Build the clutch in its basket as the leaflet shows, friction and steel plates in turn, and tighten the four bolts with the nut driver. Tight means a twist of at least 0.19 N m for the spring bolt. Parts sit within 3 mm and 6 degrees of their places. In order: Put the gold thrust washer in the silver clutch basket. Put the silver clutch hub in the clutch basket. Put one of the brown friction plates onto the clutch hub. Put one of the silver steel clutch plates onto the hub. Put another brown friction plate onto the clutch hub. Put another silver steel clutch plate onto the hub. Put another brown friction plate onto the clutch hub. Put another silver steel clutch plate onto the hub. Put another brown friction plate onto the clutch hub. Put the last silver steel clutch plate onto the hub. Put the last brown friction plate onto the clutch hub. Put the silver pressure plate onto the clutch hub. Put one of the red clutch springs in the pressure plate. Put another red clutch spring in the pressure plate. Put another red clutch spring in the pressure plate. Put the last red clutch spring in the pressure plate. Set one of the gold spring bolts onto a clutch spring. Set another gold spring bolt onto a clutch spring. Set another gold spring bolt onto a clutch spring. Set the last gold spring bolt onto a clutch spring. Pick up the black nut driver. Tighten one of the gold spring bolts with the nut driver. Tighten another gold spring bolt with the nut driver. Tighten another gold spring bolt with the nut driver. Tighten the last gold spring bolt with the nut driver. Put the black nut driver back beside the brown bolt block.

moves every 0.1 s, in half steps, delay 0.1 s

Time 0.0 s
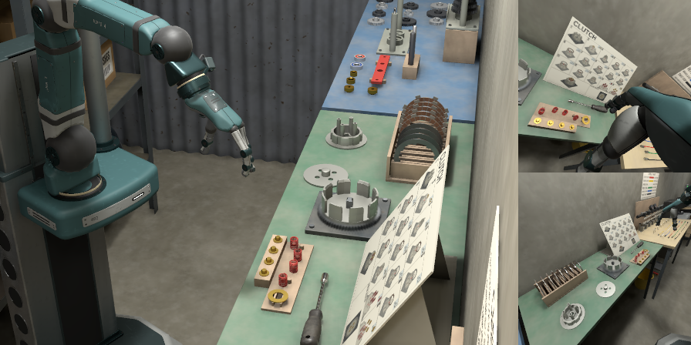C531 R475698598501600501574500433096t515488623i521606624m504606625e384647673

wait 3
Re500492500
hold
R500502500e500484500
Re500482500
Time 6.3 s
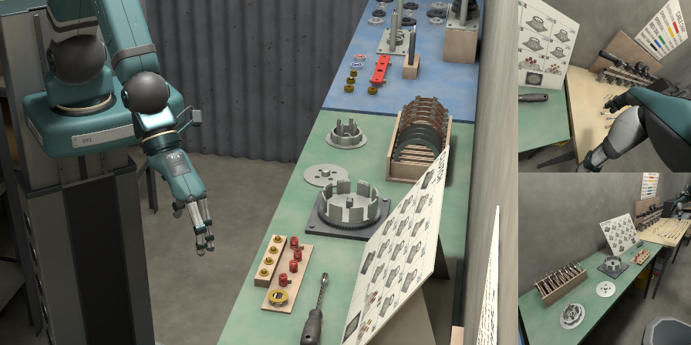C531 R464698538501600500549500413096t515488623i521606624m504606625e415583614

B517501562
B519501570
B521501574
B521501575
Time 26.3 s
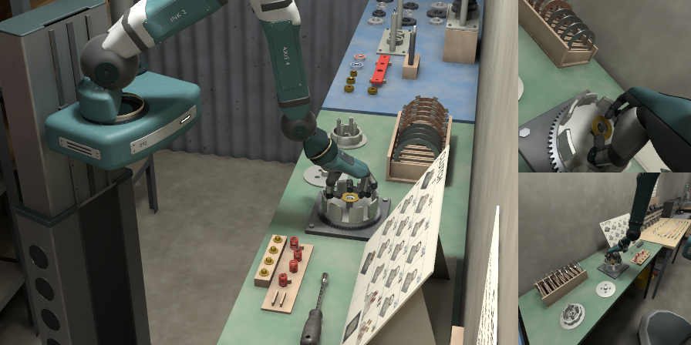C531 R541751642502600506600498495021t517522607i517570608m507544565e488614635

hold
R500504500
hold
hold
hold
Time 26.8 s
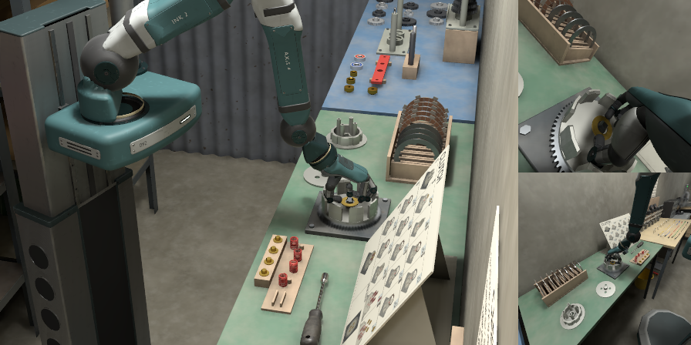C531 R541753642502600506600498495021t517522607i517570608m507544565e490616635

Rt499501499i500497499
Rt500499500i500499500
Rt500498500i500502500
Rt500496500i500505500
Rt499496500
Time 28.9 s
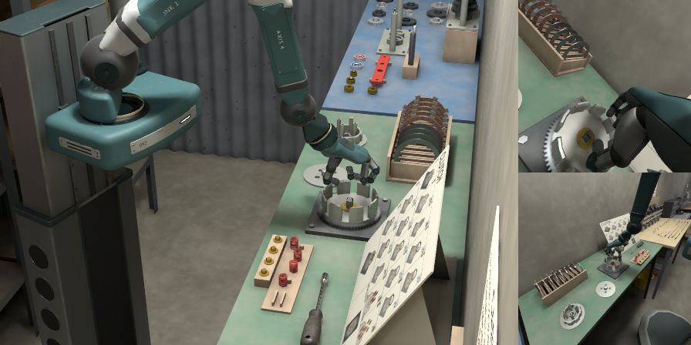C531 R541741642502600506600498495029t516516607i516576608m507543569e482606635

hold
hold
Rt500500501i500501501m500500501
Rt501496508i500507510m499501512
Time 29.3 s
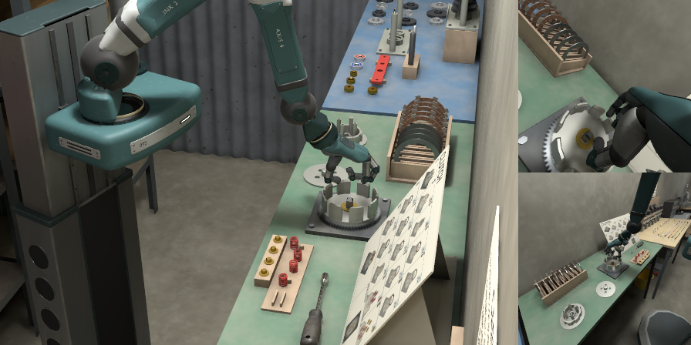C531 R541741642502600506600499495026t516518606i516576608m507543574e482606635

Rt502486515i501519516m498510532
Rt499476515i505525513m499539546
Rt497475508i507520505m501559537
Rt499485502i506509501m502545518
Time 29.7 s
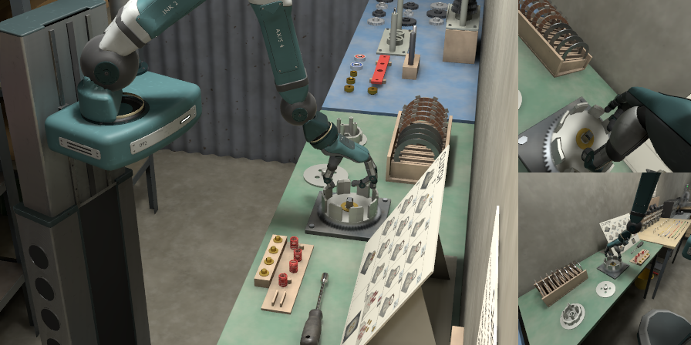C531 R541741642502600506600499495068t517499623i519600624m504565617e482606635

Rt499494500i504503500m502525502
Rt500498500m500511500
hold
Rt500499500m500504500
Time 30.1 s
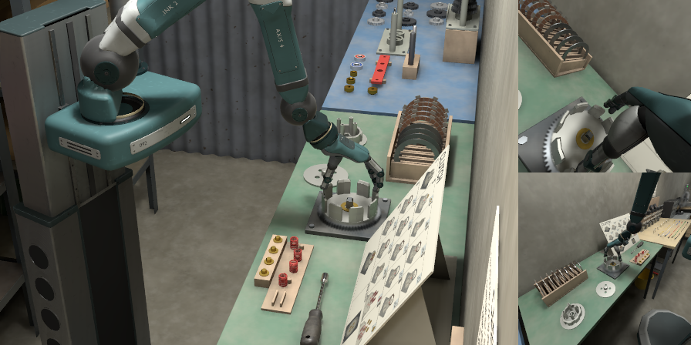C531 R541741642502600506600498495096t515489623i524605624m506604625e482606635

R501494502t500503501i500497501m500496500
R500482506500498500500t500508502i500495502m500493500
R501480516500496500500t500502500i500499500m500499500
R503490530500492500500t500505501i500497500m500499500
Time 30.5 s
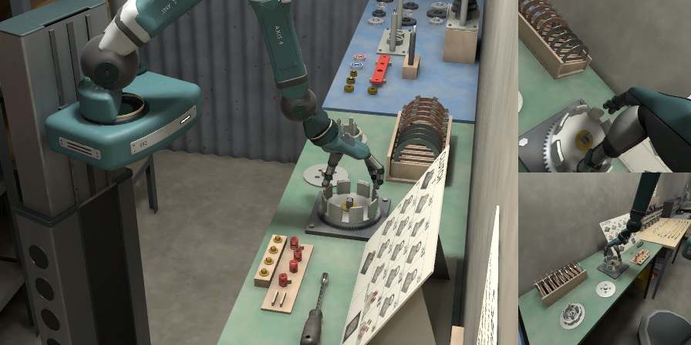C531 R541739643502600506600498496093t515493625i524601626m506601625e481605635

R505500555500488500500t500499500i500500499m500501500
R508506579500482500500t500499500
R510506599500478500500i500501500
R510506616498474501500
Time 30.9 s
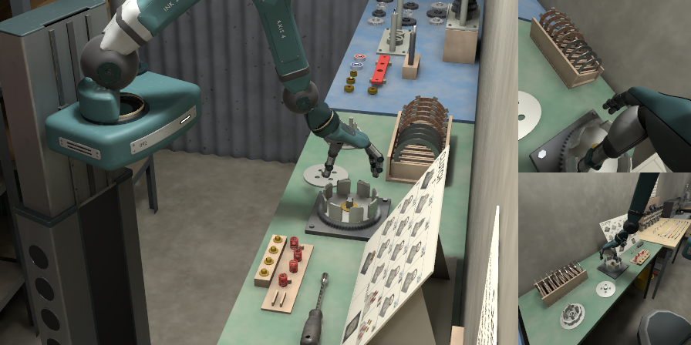C531 R542739658501600506600498509094t515493624i524601625m506602625e481605643

R511508626498472501500
R511508632500472500500
R511508632500474500500
R511506632500476500500
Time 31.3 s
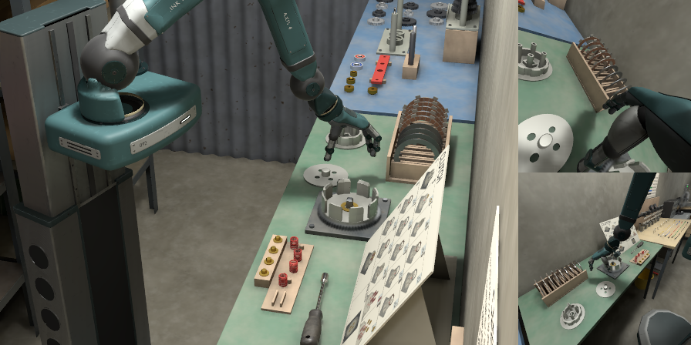C531 R544740681499600505597499526094t515492624i524601625m506602625e481608653

R509508633500476500500
R509508633500478500500
R511508632500478500500
R510506630500480500500
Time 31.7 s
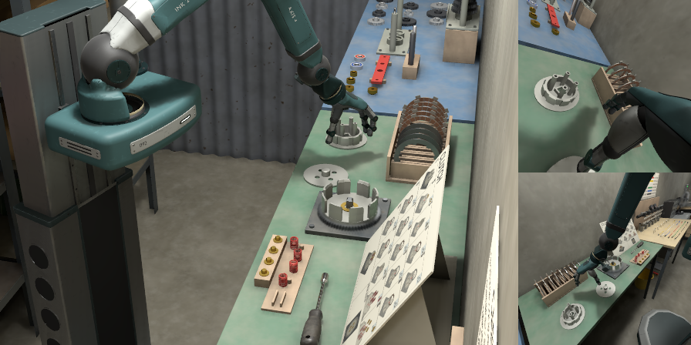C531 R546742708498600504591500542094t515492624i524601625m506602625e481615665

R507506619500482500500
R507506604502484499500
R505510582501488498500
R504516557502492499500
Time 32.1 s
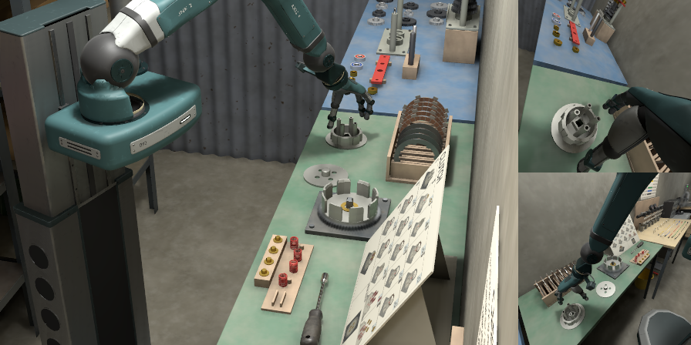C531 R548744731497600503585500553094t515492624i524601625m506602625e480623676

R502524535
R501530516502498499500
R499526504
hold
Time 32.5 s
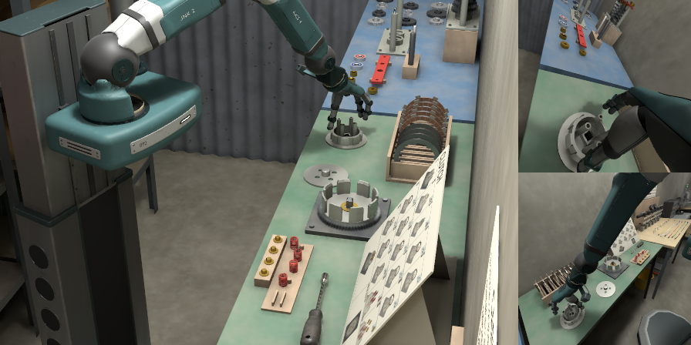C531 R548749737497600503583500556094t515492624i524601625m506602625e481630681

hold
R499500498500500500500
R500500500
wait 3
R498514499
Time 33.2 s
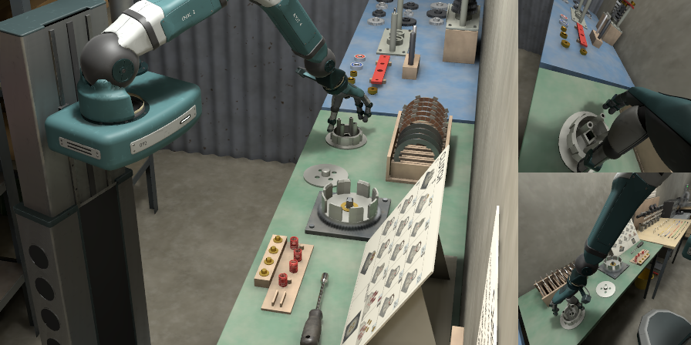C531 R548750737498600504583500556094t515492624i524601625m506602625e481631681

R498528499
R499532498
R499526498
R500514500
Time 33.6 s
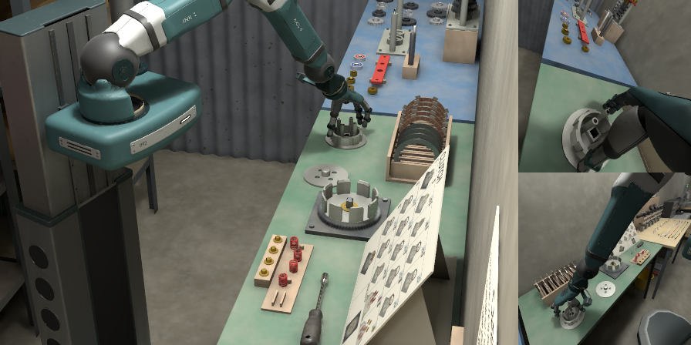C531 R548755737497600503583500556094t515492624i524601625m506602625e482635682

hold
R500500500
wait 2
Rt500505500i500495500m500495500
hold
Rt500505500i500496500
